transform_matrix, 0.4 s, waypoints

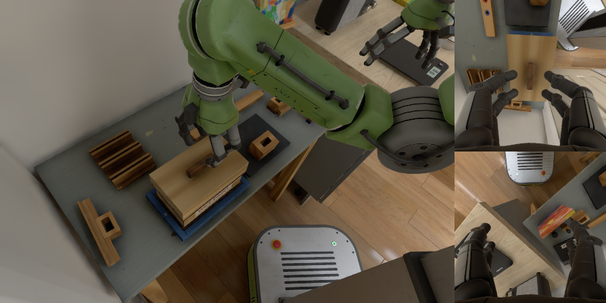R 389 -5 242, 0 0 -100, 0 100 0, 126, tips 18 -74 147, 18 74 147, -18 74 147, -18 -74 147. L 148 453 197, -1 1 -100, -75 -66 0, 43, tips 18 30 147, 18 -29 147, -18 -29 147, -18 29 146. Base. Camera -157 474 649, 54 -11 -83, -4 -99 11
right matrix: -1.000 0.000 -0.002 0.389 0.000 1.000 -0.001 -0.005 0.002 -0.001 -1.000 0.242; gripper: 0.126; thumb: 0.018 -0.074 0.147; index: 0.018 0.074 0.147; middle: -0.018 0.074 0.147; ring: -0.018 -0.074 0.147
left matrix: 0.662 -0.749 -0.015 0.148 -0.749 -0.662 0.015 0.453 -0.021 0.001 -1.000 0.197; gripper: 0.043; thumb: 0.018 0.030 0.147; index: 0.018 -0.029 0.147; middle: -0.018 -0.029 0.147; ring: -0.018 0.029 0.146
base: 0.000 0.000 0.000

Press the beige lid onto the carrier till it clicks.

right matrix: -1.000 0.000 -0.001 0.389 0.000 1.000 -0.001 -0.005 0.001 -0.001 -1.000 0.242
left matrix: 0.663 -0.749 -0.003 0.148 -0.749 -0.663 0.005 0.454 -0.006 -0.001 -1.000 0.222; gripper: 0.045; index: 0.018 -0.031 0.147; middle: -0.018 -0.031 0.147; ring: -0.018 0.031 0.147
